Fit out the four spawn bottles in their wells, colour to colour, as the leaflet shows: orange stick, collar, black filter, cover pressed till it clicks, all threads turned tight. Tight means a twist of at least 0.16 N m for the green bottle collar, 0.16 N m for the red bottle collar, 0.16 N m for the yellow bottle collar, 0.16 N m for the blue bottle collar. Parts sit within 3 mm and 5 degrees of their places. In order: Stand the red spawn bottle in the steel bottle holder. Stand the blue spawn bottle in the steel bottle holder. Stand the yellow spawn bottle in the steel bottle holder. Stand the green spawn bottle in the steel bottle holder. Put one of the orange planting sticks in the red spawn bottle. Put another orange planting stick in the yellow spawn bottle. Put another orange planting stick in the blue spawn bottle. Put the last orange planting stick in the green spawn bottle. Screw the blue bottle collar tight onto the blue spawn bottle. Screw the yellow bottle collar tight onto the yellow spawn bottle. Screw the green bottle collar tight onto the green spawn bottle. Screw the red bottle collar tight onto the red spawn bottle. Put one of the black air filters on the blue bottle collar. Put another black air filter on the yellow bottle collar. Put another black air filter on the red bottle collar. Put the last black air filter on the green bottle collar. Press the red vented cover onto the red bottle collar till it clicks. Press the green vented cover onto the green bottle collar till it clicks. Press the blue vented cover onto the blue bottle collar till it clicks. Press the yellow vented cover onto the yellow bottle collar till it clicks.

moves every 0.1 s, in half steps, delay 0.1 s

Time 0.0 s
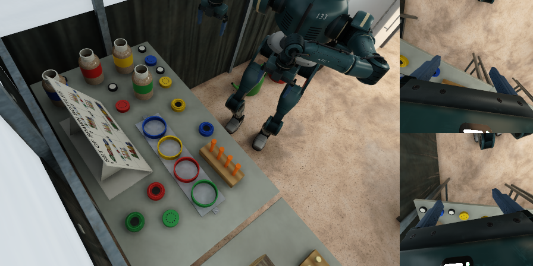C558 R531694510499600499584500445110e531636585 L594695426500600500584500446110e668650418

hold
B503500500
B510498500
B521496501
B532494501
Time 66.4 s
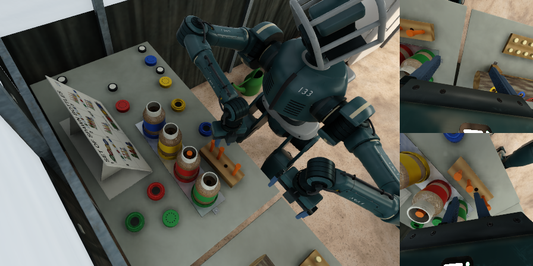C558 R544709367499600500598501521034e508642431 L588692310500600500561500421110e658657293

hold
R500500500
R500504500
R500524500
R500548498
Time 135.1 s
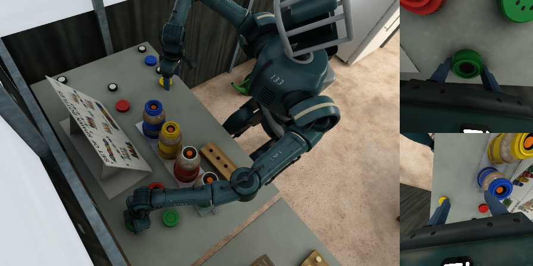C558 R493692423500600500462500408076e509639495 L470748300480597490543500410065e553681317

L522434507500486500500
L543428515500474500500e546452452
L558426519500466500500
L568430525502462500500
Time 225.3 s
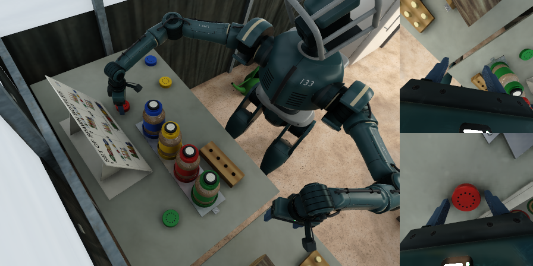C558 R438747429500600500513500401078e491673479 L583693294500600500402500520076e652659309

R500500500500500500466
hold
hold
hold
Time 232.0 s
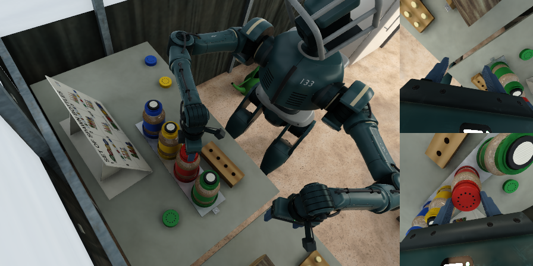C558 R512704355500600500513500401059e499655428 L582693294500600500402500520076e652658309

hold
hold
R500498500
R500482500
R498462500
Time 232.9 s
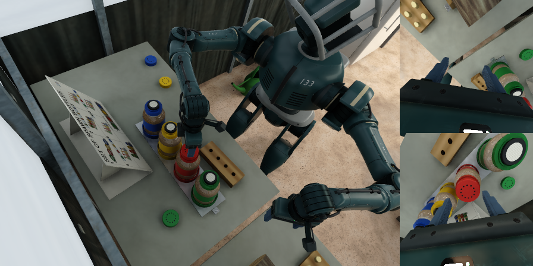C558 R511694358500600500513500401069e499650432 L583693294500600500402500519076e652659309

R487488522
R496496509
hold
R500500500
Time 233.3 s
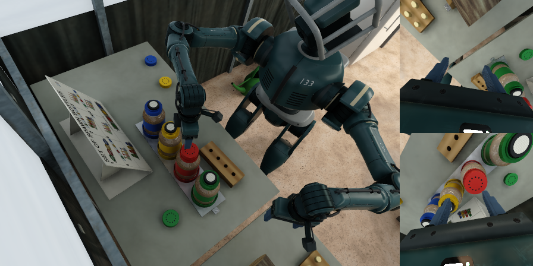C558 R508691361500600500514500401069e498650434 L583693294500600500402500519076e652659309

hold
hold
hold
R501500498
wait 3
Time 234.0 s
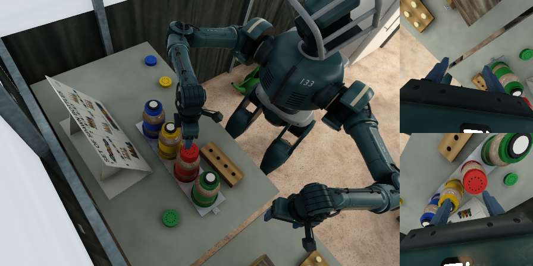C558 R509691361500600500514500401069e498650434 L583693294500600500402500520076e652659309

B500500498
B500502489
B501504475
B502506461
B503508449
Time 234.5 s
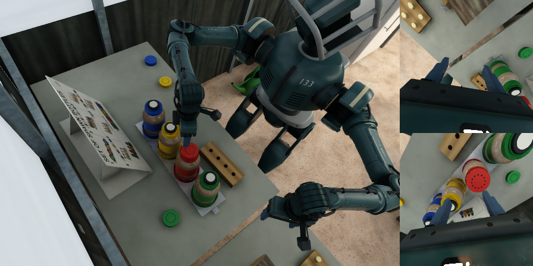C558 R507691364500600500510500401069e498650438 L578693294500600500403500523076e648659308

B503509439
B503510432
B503510428
B504511428
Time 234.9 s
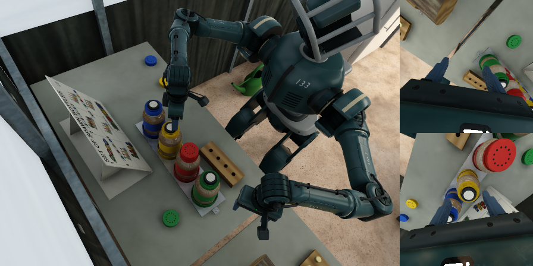C558 R498691382500600500492500400069e502650455 L556693300500600500408500540076e627659301

B504510431
B503509436
B502508445
B502507456
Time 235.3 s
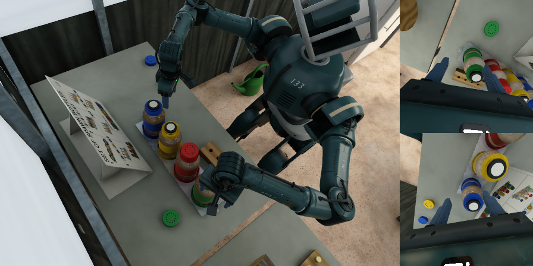C558 R491691406500600500469500405069e514650478 L528693313500600500420500560076e596659297

B502505469
B501502484
hold
hold
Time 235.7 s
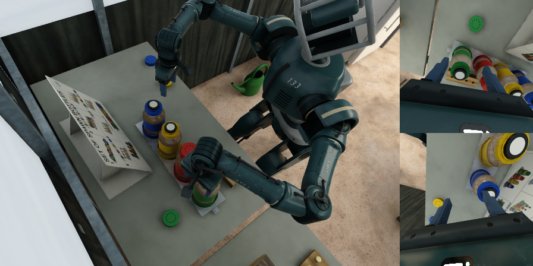C558 R490691415500600500462500408069e517650483 L520693319500600500425500566076e588658298

hold
hold
hold
L488524495
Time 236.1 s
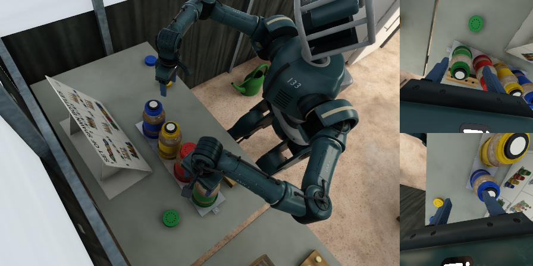C558 R490691415500600500462500407069e517650483 L520693319500600500425500566076e588659298

L476552485500500500503
L464576480
L460588477
L457594475
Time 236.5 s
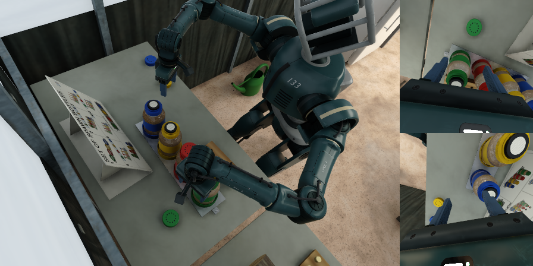C558 R490691415500600500462500407069e517650483 L515702316500600500425500566079e586663299

L455596474
L455596474e468530522
L457592475500500502500
L462578478
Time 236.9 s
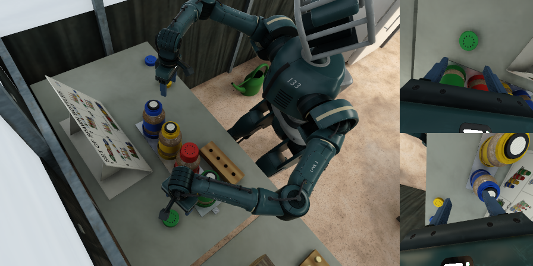C558 R490691415500600500462500407069e517650483 L505726310501600500425501566079e578672304

L472560484
L484532492
hold
L498500500
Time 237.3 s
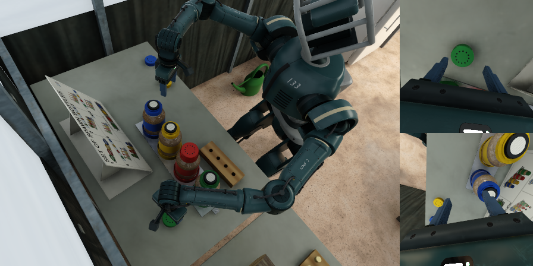C558 R490691415500600500462500407069e517650483 L500737307500600500425500566079e574676308

hold
L502502500
L509510494
L513520487
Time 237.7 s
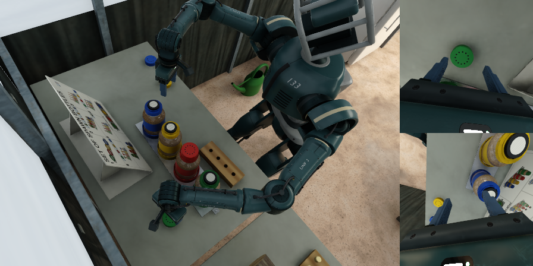C558 R490691415500600500462500407069e517650483 L500737307500600500425500566079e575677307

L510532489
L505540495
L502540500
L500532500
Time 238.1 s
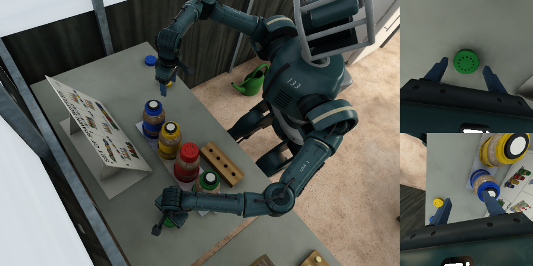C558 R490691415500600500462500407069e517650483 L502745305500600500425500566079e576680307

L500518500
L500506500
hold
L500500500500500500466
hold
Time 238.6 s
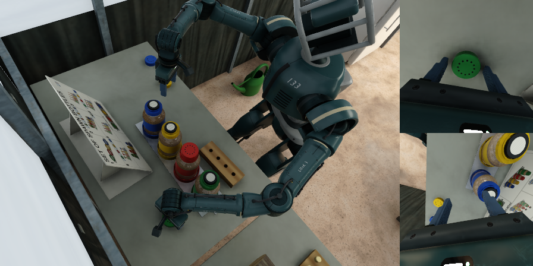C558 R490691415500600500462500407069e517650483 L502748305500600500425500566078e576681307

hold
hold
hold
hold
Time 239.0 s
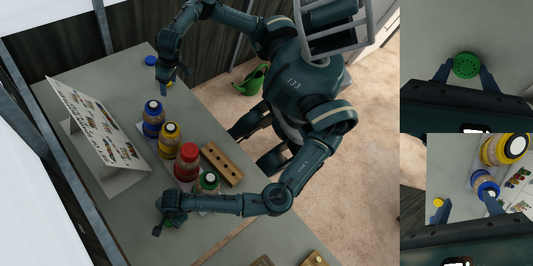C558 R490691415500600500462500407069e517650483 L502748305500600500425500566060e576681307

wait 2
L500476500
L500448500
L503422503
L510410508e511456485
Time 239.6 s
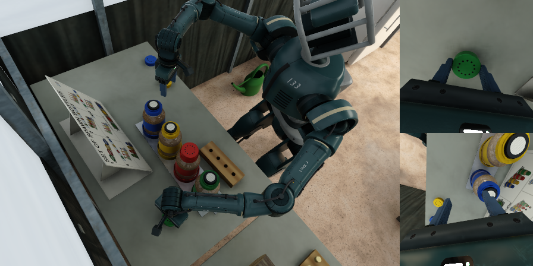C558 R490691415500600500462500407069e517650483 L502740305500600500425500566060e577677306

L518406514e516450482
L527408520
L535412527
L540414532
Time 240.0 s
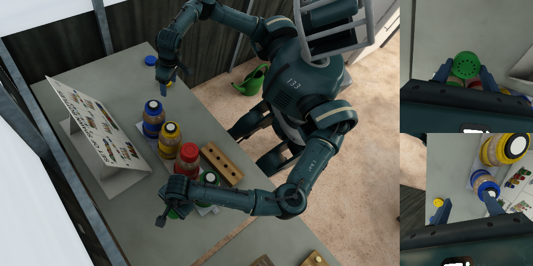C558 R490691415500600500462500407069e517650483 L506720309500600500425500566060e582668301

L545420534
L548422538
L553430543500500498500
L559438548
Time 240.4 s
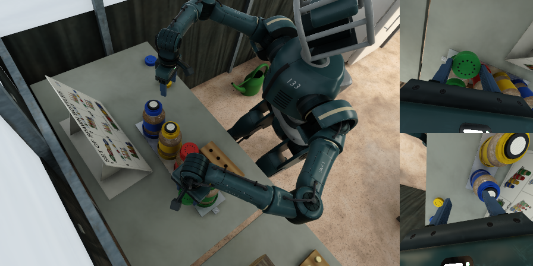C558 R490691415500600500462500407069e517650483 L516702317499600500425500566060e588662298

L566454552e533482484
L569470556e530482487
L561488549e528496487
L546502536e519506491
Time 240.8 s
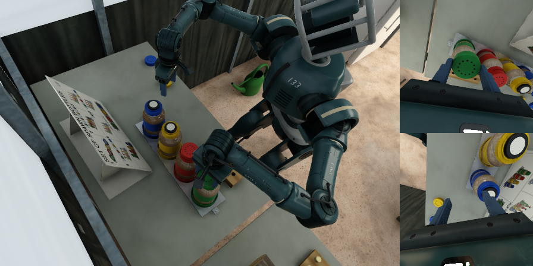C558 R490691415500600500462500407069e517650483 L531693328500600499425500566060e595659295

L524504521e509502496
L508502508
hold
hold
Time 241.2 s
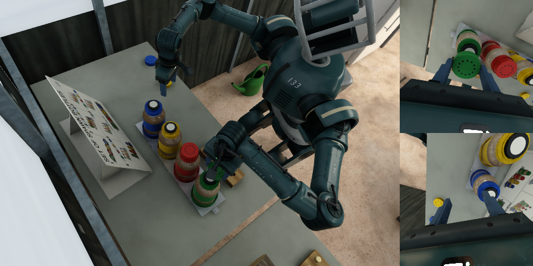C558 R490691415500600500462500407069e517650483 L535694332500600500425500566060e596660294

L488512493
L476524487
L481536488
L493544496
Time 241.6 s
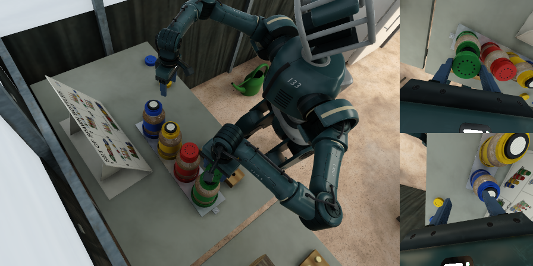C558 R490691415500600500462500407069e517650483 L532697330501600500425500566060e595661294

L500542498
L500534500
L500518500
L500506500
